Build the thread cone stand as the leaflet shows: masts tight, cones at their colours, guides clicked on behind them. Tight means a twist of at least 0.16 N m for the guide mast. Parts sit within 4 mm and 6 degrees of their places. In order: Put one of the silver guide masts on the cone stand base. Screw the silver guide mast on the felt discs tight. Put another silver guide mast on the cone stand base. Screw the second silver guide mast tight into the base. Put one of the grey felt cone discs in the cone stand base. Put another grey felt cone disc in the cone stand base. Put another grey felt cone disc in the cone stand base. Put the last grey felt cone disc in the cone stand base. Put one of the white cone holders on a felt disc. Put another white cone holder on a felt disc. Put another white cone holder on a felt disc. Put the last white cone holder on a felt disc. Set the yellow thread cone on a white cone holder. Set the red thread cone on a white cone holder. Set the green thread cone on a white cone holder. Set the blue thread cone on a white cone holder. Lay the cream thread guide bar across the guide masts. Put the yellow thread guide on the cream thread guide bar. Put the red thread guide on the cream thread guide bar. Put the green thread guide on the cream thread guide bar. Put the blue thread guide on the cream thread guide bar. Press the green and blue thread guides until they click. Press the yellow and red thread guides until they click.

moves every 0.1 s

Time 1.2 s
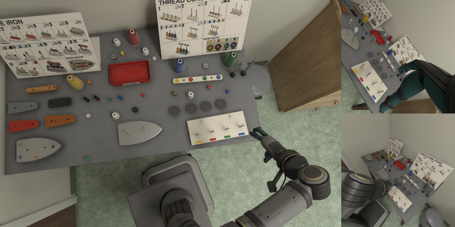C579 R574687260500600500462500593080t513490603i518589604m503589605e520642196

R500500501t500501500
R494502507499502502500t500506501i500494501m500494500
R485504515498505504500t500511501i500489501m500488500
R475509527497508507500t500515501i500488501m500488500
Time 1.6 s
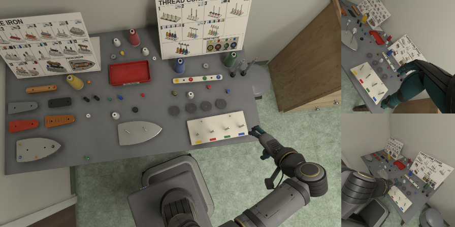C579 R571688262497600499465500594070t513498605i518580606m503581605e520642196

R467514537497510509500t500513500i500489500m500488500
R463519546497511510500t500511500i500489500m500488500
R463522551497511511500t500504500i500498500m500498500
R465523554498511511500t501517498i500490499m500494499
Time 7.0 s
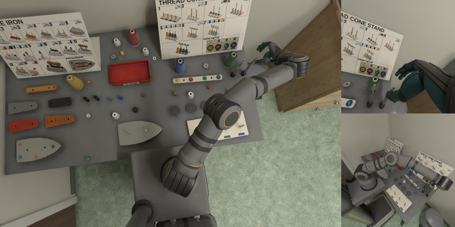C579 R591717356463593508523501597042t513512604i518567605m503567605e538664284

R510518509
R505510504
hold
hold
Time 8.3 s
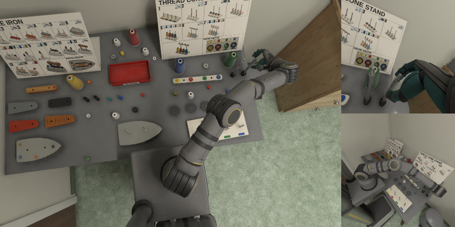C579 R593738357463593509524500597042t513512604i518567605m503567605e542673287

R500559500
R500558500
R500555499
R499547500
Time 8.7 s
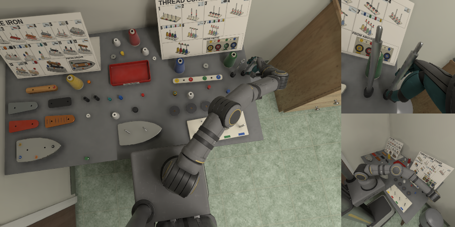C579 R593754357463593509524500597042t513512604i518567605m503567605e545683288

R500540499
R499532500
R500525500
R500518500
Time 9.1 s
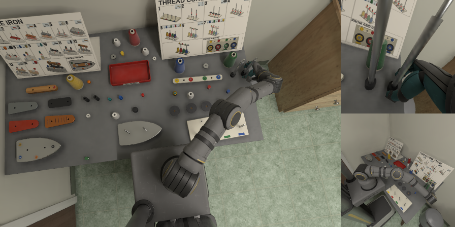C579 R593766357463593509524500597042t513512604i518567605m503567605e547690288

R500513500t500503500i500497500m500498500
R499509500t500509500i500492500m500492500
Rt500512500i500488500m500489500
R500503500t500511500i500488500m500489500
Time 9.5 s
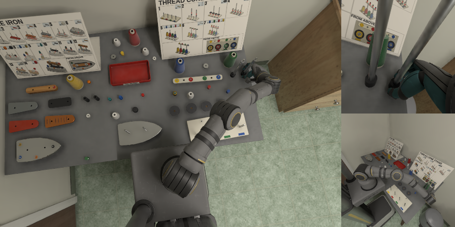C579 R593769357463593509524500597024t513521604i518558605m503558605e548693287

R500501500t500510500m500490500
Rt500502499i500499499m500501500
Rt501509497i500495498m500500499
Rt501516494i499490496m500498498
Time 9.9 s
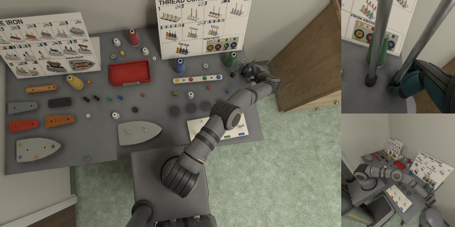C579 R593770357464593509524500597020t513524604i518556605m503556605e548693287

Rm500496498
R500499501t501516495i499487496m500494498
R500497501
R500495501
R500493500t501517495
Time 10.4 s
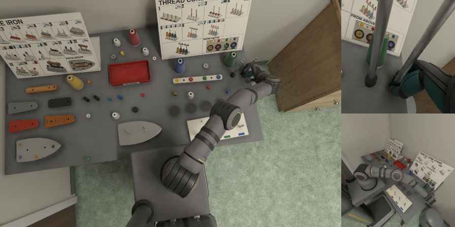C579 R593769357464593509524500597018t513524604i518555605m503555604e548693287

R500488500
R500481500
R502470497e493479502
R506457491e493472501
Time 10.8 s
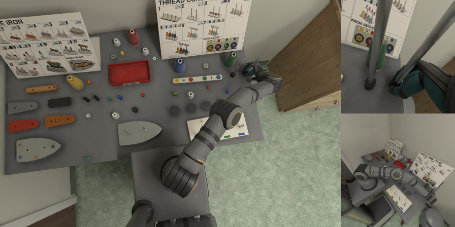C579 R593764357464593509524500597018t512524604i518555605m503555604e547689288

R511452479
R518456466500498500500
R521465456500497500500
R522473452
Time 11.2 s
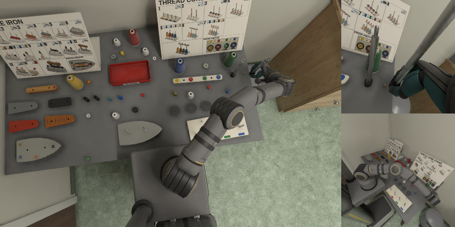C579 R598750349464593509523499597018t512524604i518555605m503555604e547678286

R519479454
R515483460
R510488470499499500500
R506493482
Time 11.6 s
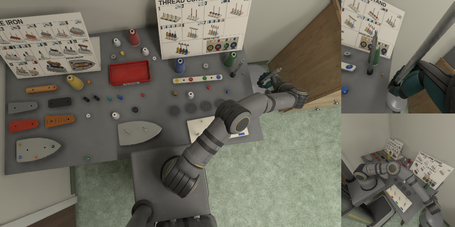C579 R603745336464593509522499598018t512524604i518555605m503555604e549672282

R502496492
hold
hold
hold
hold
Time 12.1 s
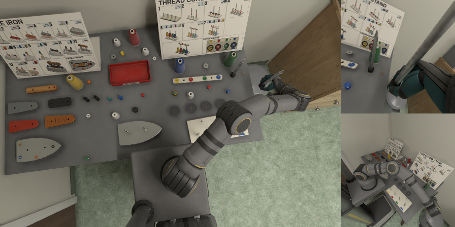C579 R604744333464593508521500598018t512524604i518555605m503555604e549672281

B501506500
B503516500
R498499500500500500500 B506527500
B508538501
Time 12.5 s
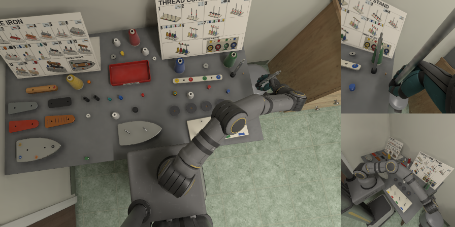C579 R598744333464593508521500598018t512524604i518555605m503555605e543672281

B509547501
B511555501
B512562501
B513566501
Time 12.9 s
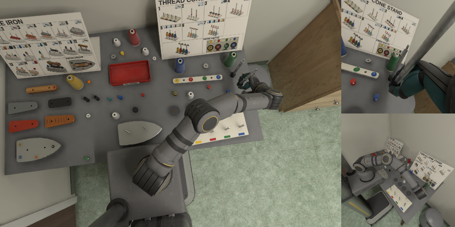C579 R576744334463593508521500598018t512524604i518555605m503555605e521672282

B514568501
B514568501
B513566501
B512562501
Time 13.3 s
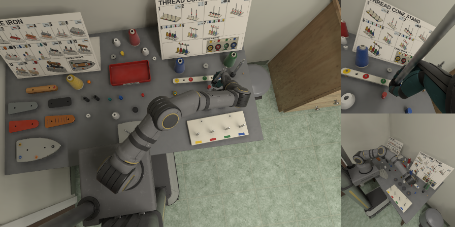C579 R546744336463593507520500598018t512524604i518555605m503555605e492672284

B511556501
B509548501
B508538501
B506527501
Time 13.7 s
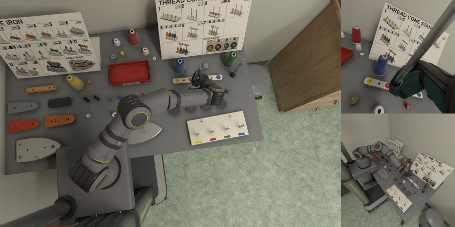C579 R525744337464593507520500598018t512524604i518555605m503555604e471672285

B503516500
B502508500
B505508500
B508511500
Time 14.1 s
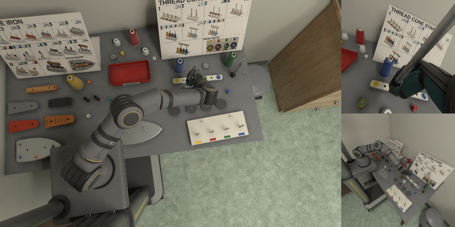C579 R520744337463593508520500598018t512524604i518555605m503555605e466672285

B508511500
hold
hold
hold
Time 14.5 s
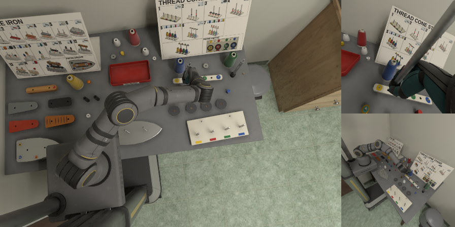C579 R516744339463593507520500598018t512524604i518555605m503555605e462672287

R500499500
hold
hold
hold
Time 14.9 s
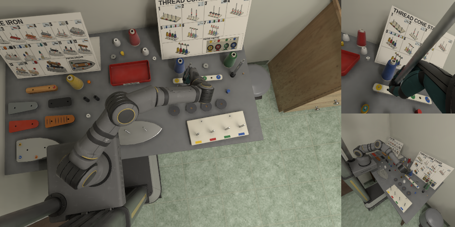C579 R517744339463593507520500598018t512524604i518555605m503555605e463672287

R504497487
R509496473
R516497455
R521499445
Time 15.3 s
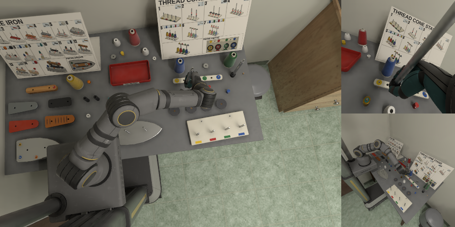C579 R519743333464593507520500598018t512524604i518555605m503555605e464670285

R524505439
R526510437500499500500
R527516438500498500500e527518478
R528521440500497500500
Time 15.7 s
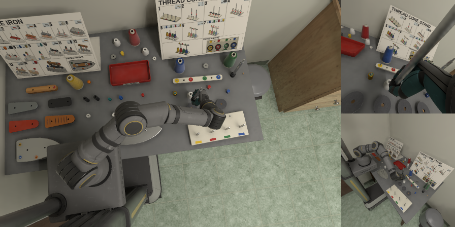C579 R528746313464593507520500598018t512524604i518555605m503555604e471671278

R528526446500497500500
R526529453500497500500
R520531465
R513530476500498500500
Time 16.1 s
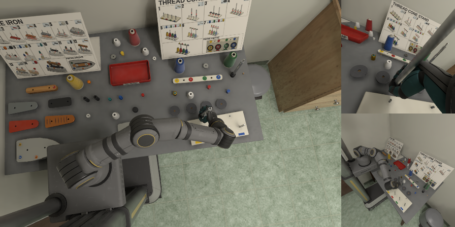C579 R536754297463593506516500599018t512524604i518555605m503555605e480682270

R507522488
R503512495
hold
hold
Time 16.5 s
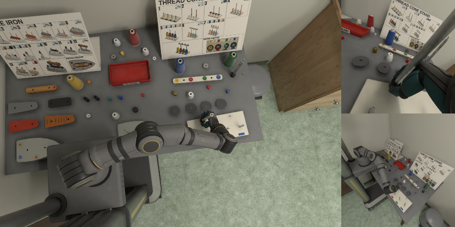C579 R538760294463593506515500599018t512524604i518555605m503555605e483687266

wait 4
R499498501
hold
hold
hold
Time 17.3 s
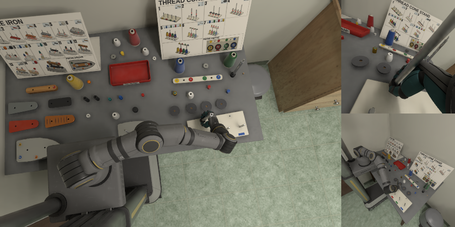C579 R538760294463593506515500599018t512524604i518555605m503555605e483687267

R499500500501500497500t503517495i499489497
R498501500503500493500
R497501499504500491500
R497501499504500490500
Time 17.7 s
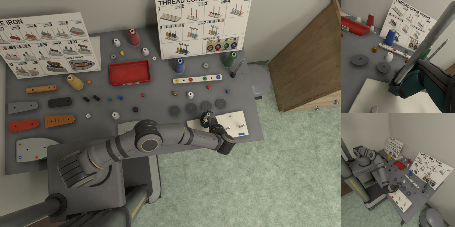C579 R538760294468594508515496599018t514524604i517555605m503555605e482684268

R497500499503500493500
R498500500
hold
hold
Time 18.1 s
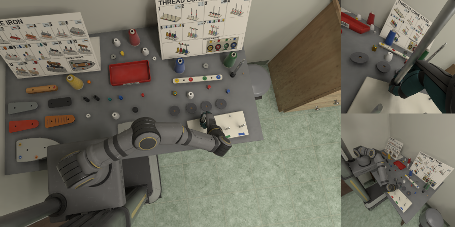C579 R538761294474596511515493599018t514524604i517555605m503555605e481681269

hold
R500499500503500500500t501517494i500488496
R500499500505500501500
R500500500507500501500
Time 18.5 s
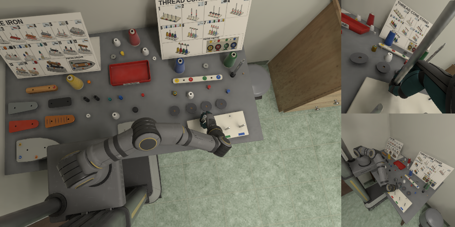C579 R538761294473595513515490598018t513525604i518555605m503555605e481682268

R500500500508500502500
hold
hold
hold
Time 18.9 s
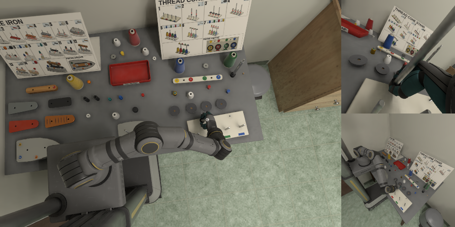C579 R538761294472594520515484598017t513525604i518555605m503555605e482683266

hold
R500500501497500500500
R500500502493500500500
R500500502490500500500
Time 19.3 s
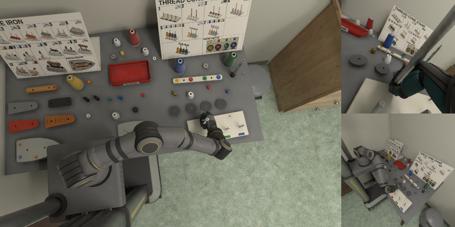C579 R538761294472594518515486598017t513525604i518555605m503555605e482683266

R500499502489500500500
hold
R500499501495500500500t500516494
hold
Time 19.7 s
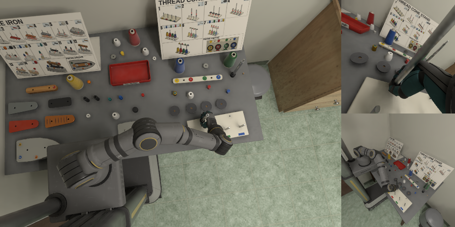C579 R538761294472595509515496599017t513525604i518555605m503555605e481683268

hold
hold
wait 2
R499500501
R498500501
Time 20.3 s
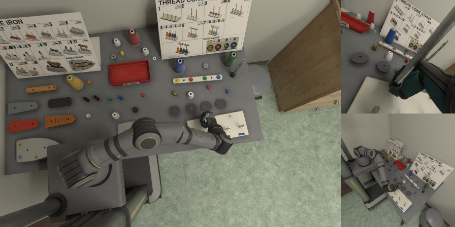C579 R538761294472596508515496599018t512525604i518555605m503555605e481683269

hold
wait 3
R499500500
hold
R499502500
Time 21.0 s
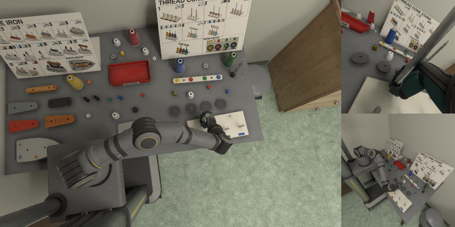C579 R538761294472596508515496599018t512525604i518555605m503555605e481682269

R500504500t503516495
R500506500
R500507500
hold
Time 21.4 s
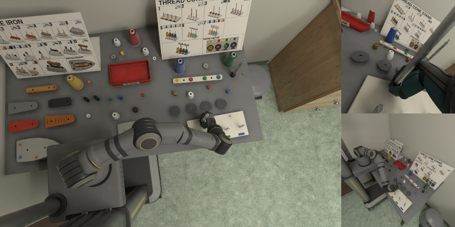C579 R538763294471596508515496599018t513524604i518555605m503555605e481684269

R499503500
hold
hold
hold
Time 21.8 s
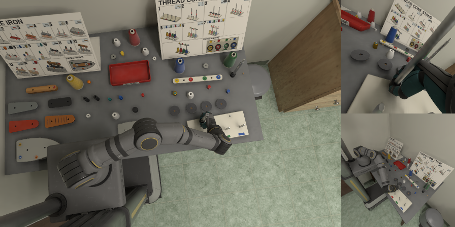C579 R538764294471596508515497599018t513525604i518555605m503555605e481684268

hold
R499500501t501512497i499491498m501496499
Rt500504499i500497499m500499499e500502502
Rt500499500i500501500m500501500
R499501500t500499500i500501500m500501500
Rt500498500i500502500m500502500
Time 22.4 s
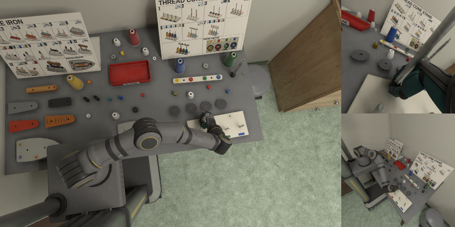C579 R538764294471595508515497599021t513523604i518557605m503557605e481685269

Rt500498500i500502500m500503500
Rt500494500i500506500m500506500
Rt500492500i500507500m500508500
Rm500506500
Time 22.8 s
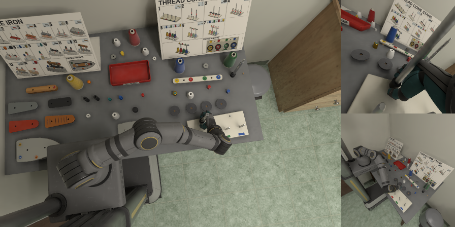C579 R538764294471595508515497599034t513517604i518563605m503563605e481685269

hold
hold
Ri500501500
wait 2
R500486502500500501500
R501472503499500503500
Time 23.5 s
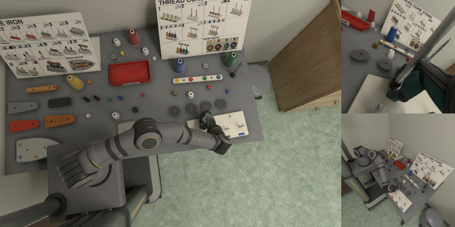C579 R538764294471595508515497599038t513514604i518565605m503565605e481684269

R501455503498500505500
R501446503497500505500
R501443502e494477501
R500446502499500500500e491475503
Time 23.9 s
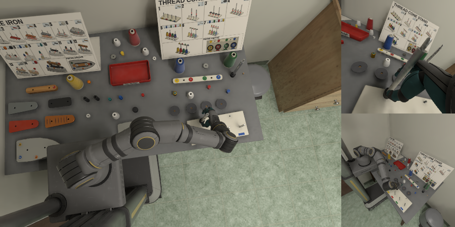C579 R538748295467594506515500599038t513514604i518565605m503565605e480678269

R499458501498500493500
R497470501498500486500
R496479501497500481500
R496483501496500479500
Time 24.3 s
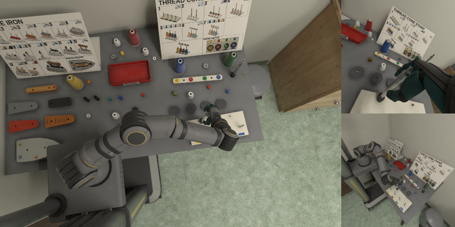C579 R538737295478597504515499599038t513514604i518565605m503565605e473668272

R496482501496500480500
R496481501496500482500
R497485501
R498491500
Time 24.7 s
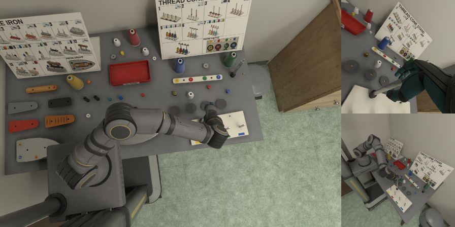C579 R538732295498600501516500599038t513514604i518565605m503565605e465658275

R499497500499499498500
hold
hold
R499499501500500500500
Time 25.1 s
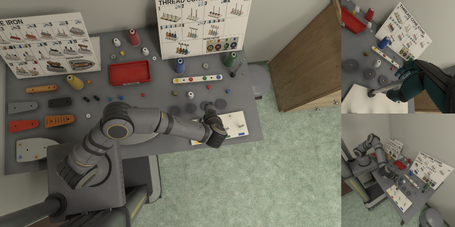C579 R538731295500600500515500599038t513514604i518565605m503565605e464657275

hold
Re502493490
R500500500e504489482
R500500500e505485475
Re505486474
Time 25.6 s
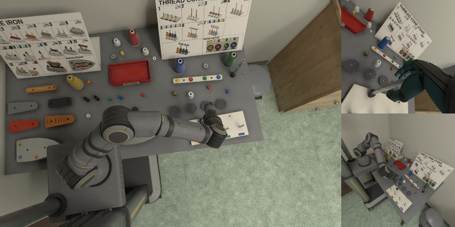C579 R538731294500600500515500599038t513514604i518565605m503565605e465654271

Re505487474
hold
hold
R500499501
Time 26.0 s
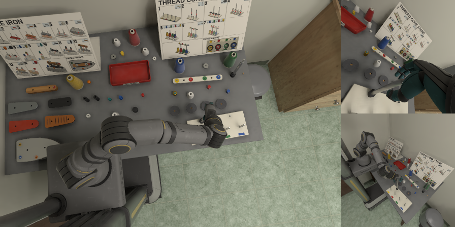C579 R538731294500600500515500599038t513514604i518565605m503565605e466651264

hold
hold
Rt500504501i500495500m501496501
R500499500500501500500t500510501i500489500m501490501
Rt500511500i500488500m500488500
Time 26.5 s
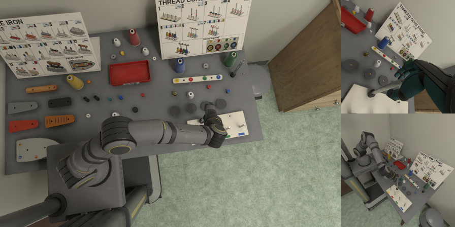C579 R538731295500600500515500599031t513517605i518561605m503562606e466651264

Rt500512500i500487500m500487500
R500500501500501500500t500502499i500498499m500499499
Rt501507498i499495498m500498499
R499500501500501500500t500503500i500497500m500496500
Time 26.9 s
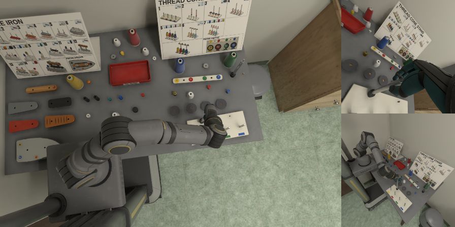C579 R538731294500600500516500599013t513526604i518551605m503553605e466651264

Rt500498501i500497501m500496501
R499499501500501500500t500499500i500500501m500498500
R500500501500505500500t501506498i500498499m500500499
R500500501500524500500t501517494i499491496m500495497
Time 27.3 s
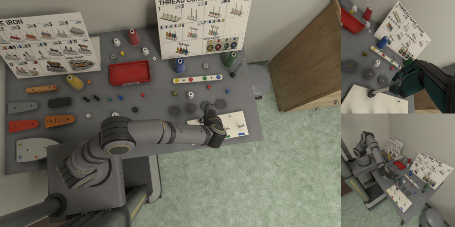C579 R538731294500600500518500598010t513526604i518549605m503549605e466651264

R500499501500547500500t502521493i499488495m500493497
R500499502499566499500t501516495i499490497m500495499
R500499502499575500500t503518494i499490496
R500500501499575500500m501497499
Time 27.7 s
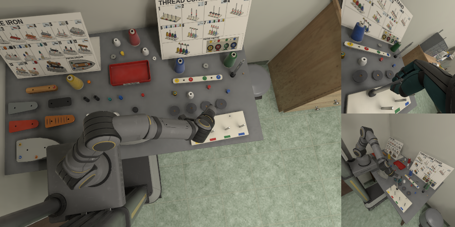C579 R538731295499600499570501572005t511529604i517547605m503547604e455644267

R500501500500573499500t504516494i500491496
R501500501500571498500t504514495i500492497
R502499501499571497500t504513496
R502497502498573497500t503512496
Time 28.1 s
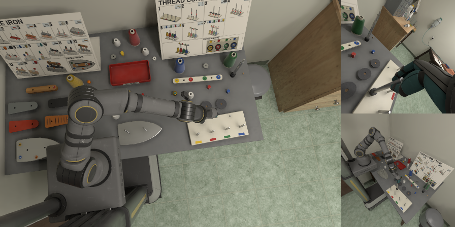C579 R538731294497600501600503500005t512530604i518548605m504548605e441654288

R502497503498575497500t503512496
R501498502498578498500e515581528
R501499501498579498500t504512496i499493497
R500499501498577499500
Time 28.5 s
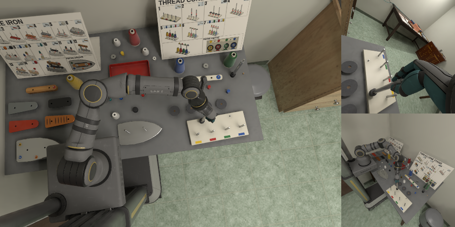C579 R538731295499600502568502426005t511530604i518547605m504549605e441680301

R500499500497572500500t505511497i499494498
R499500500498565500500t503508498i499496499m500495498
R498500499498546500500t499501500i500499500m500497499
R497499499499526500500t497497500i500501500m500498499
